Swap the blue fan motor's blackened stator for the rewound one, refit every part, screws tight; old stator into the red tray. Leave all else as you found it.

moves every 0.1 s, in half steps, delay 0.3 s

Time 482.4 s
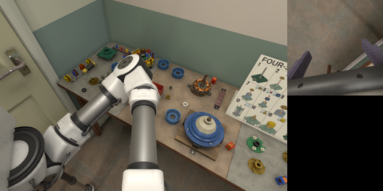C551 R497632247500600500463500593110e491588337

hold
B501498503
B503495512
B507489525
B511484539
B514478550
B517474559
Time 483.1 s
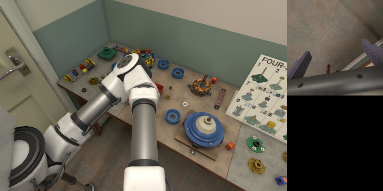C551 R499632250501600500460500592110e490588340

B519471567
B521470573
B522469576
B523468577
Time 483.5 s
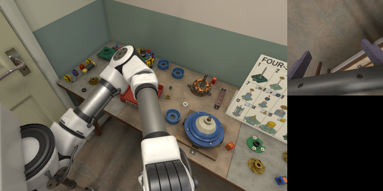C551 R510632267501600500444500583110e485588351

B522468576
B521469572
B519472566
B517476558
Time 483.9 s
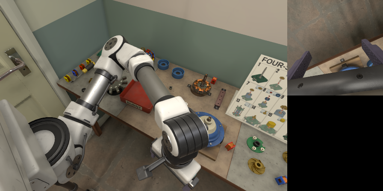C551 R518632286500600500429500570110e475588365

B514480549
B510484537
B506489525
B503495512
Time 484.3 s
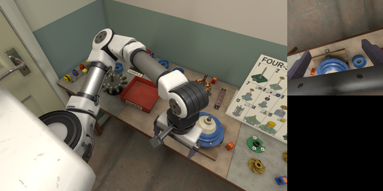C551 R521632304500600500418500557110e466588375

hold
hold
hold
hold
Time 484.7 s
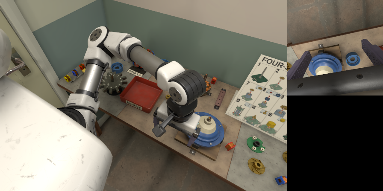C551 R522632309500600500415500553110e463588377

hold
R503490510
R509476521
R517456539
R524438554500502500500
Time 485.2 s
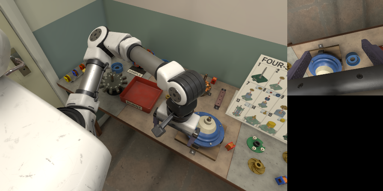C551 R522632309500600500415500553110e463588377

R530426566
R529422570
R530426568500502502500
R528432562
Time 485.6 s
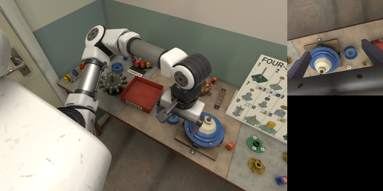C551 R527619320501600500416500554110e460586377

R521448545
R512466529e493472489
R505484514e489476491
hold
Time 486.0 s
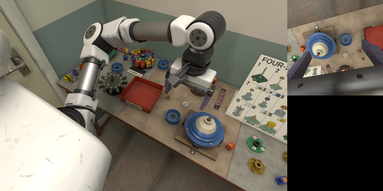C551 R532606331500600499416500554110e461583375

hold
hold
R512510501500500500460
R524522500500500500460
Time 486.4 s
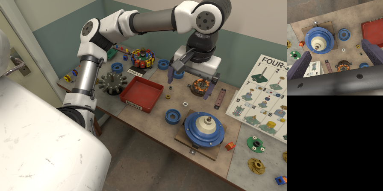C551 R533603334500600500416500554110e460580374

R544540499500500500460
R560556500
R574568501500500500460
R580572499500500498460
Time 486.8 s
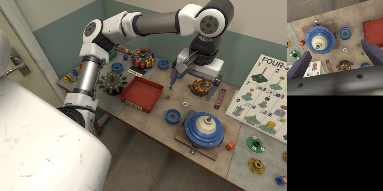C551 R539609334499600500416500554096e463582374

R582574499502500498470
R578574499
R566576498
R552574499
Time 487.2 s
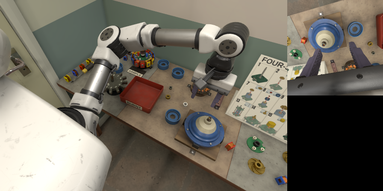C551 R554622334500600500416500554045e476587373

R530562500
R512542501
R502520500
R498506500
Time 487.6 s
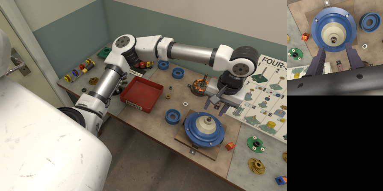C551 R565636333500600500416500554044e484594372

hold
hold
R498512500
R496526498
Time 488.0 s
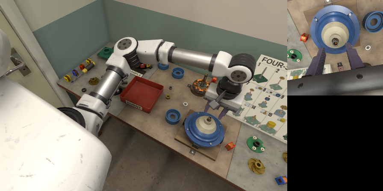C551 R565639333500600500416500554044e484596372

R498542498
R500550498
R500544500
R500530500500500500483
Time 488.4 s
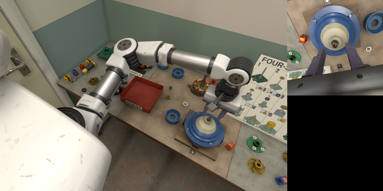C551 R565644333500600500416500554044e484598373

R498516500
R500508500
hold
hold
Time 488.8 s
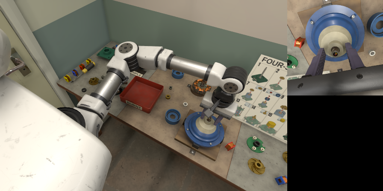C551 R565651333500600500416500554044e484601374

hold
hold
R500500500500500500492
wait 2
R500492500
R500484500
R500474500
R500466500
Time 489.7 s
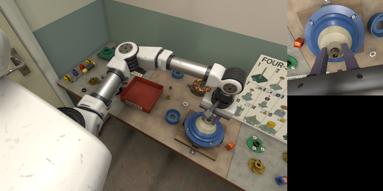C551 R565651333500600500416500554032e484601374

R500452500
R502434498
R502424496
R507428486
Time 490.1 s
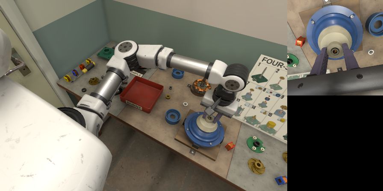C551 R565645333500600500416500554032e484598373

R527458460
R547480429
R556496412
R558500408
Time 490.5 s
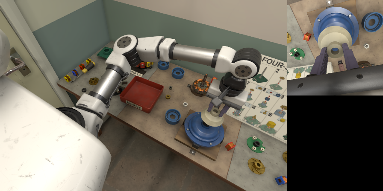C551 R568631328500600500416500554032e487592370

R558504410
R558510410
R554530415
R545554427
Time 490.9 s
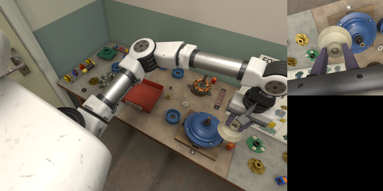C551 R578631311500600500416499554032e503590358

R531580450
R518598471
R507606490
R500606496
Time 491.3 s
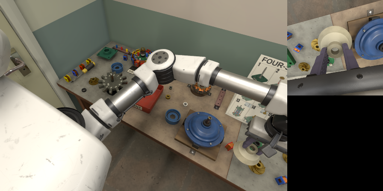C551 R588644295500600500416500554032e515595348

R498594500
R500578500
R500554500
R500534500
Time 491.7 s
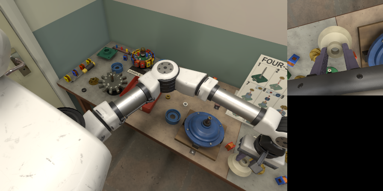C551 R589665294500600500416500554032e517605349

R500520500
R500514500
R500508500
hold
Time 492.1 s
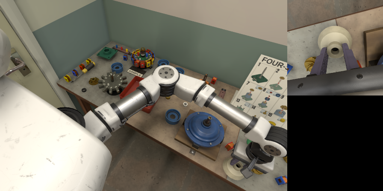C551 R589671294500600500416500554032e517609350

hold
R500500500
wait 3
R500502500500500500512
hold
R498504500
hold
hold
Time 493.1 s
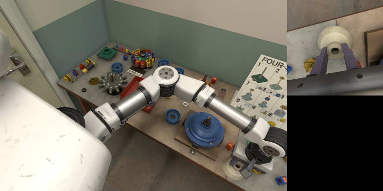C551 R589672294500600500416500554036e517609350

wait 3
R500486500
R502468500
R502440500
R500418500
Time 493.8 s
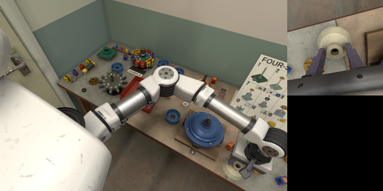C551 R589672294500600500416500554044e517609350

R498402504
R495396508
R486402525
R473414544
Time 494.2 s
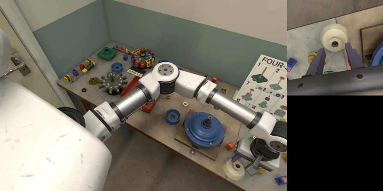C551 R589659294500600500416500554044e516601349

R459440567
R449466581
R444486590
R442496592
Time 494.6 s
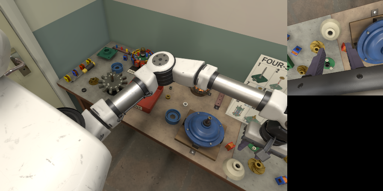C551 R585639301501600500416500554044e509593354

R442500590
R444506586
R453532571500502502500
R467560550
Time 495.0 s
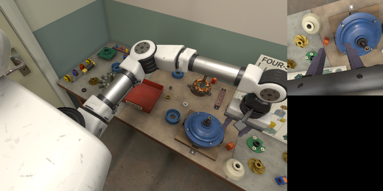C551 R572637322501600500416500554044e494593366

R484574525
R495570510
R500554500
R500536498500500500460
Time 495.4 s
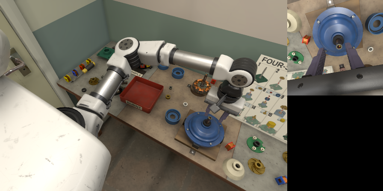C551 R565645333500600500417500555044e484598373

R500518500500500500460
R500508500500500500460
R500502500
R500500500500500500468
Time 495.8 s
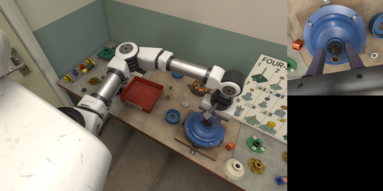C551 R565655333500600500417500555044e484602374

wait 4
R500492500
R500484500
R500474500
R500462500
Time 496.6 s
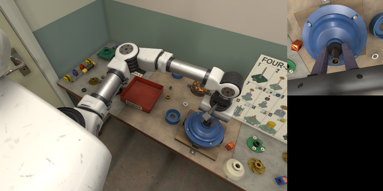C551 R565655333500600500416500555030e484602374

R500448500
R502426502
R507418518
R511426541
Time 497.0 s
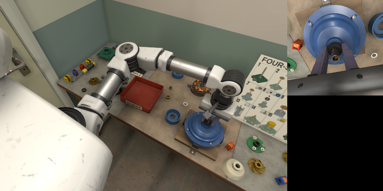C551 R564652333499600500417499555030e484600374

R519456571
R526500592
R531516604500498500500
R529516604
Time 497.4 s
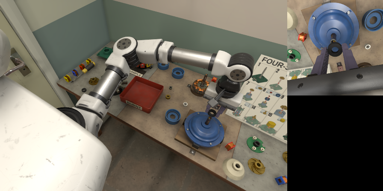C551 R566637339500600500417500555030e483594372

R528532594
R525556582
R516584557
R508600533
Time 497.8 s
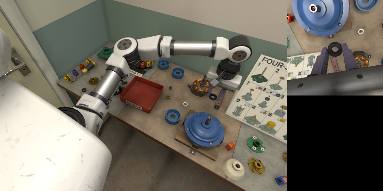C551 R573640362500600500416500554030e485598373

R503608512
R502608504
R500596500
R500578498
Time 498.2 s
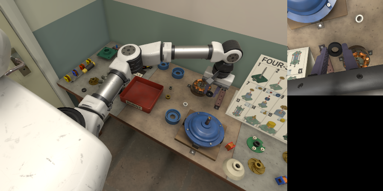C551 R576659370500600500416500554030e485607374

R500554498
R500534498
R498522500
R498516500
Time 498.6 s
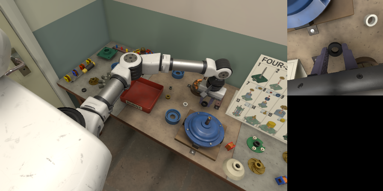C551 R576675370500600500416500554030e485615375

R500508502
hold
hold
R500504500500500500512
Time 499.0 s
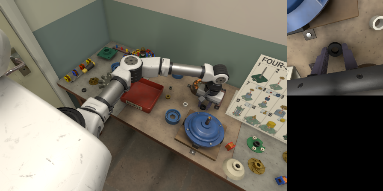C551 R576679370500600500416500554030e485617375

hold
hold
hold
hold
hold
